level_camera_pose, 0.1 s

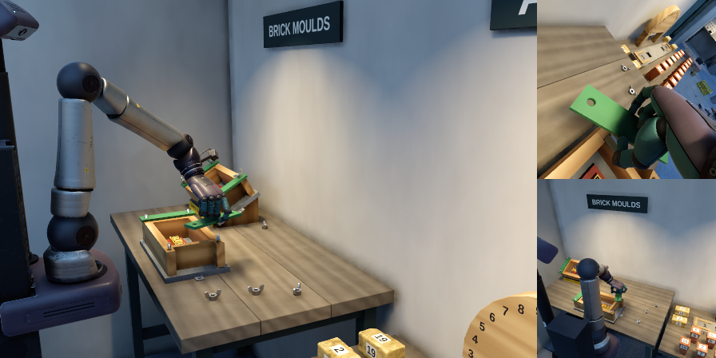R -159 434 1397, 1 100 1, 74 0 -67, 24, tips 16 20 107, 17 74 108, 7 45 62, -10 43 56, -22 42 51. Base. Camera 575, 0 22 98, 100 2 0
R460608599501600501574500433024t500500500i500500500m500500500r500500500l500500500 B500500500

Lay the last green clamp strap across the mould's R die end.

R448613591500600500547500412009t501517494i502483493l501499501
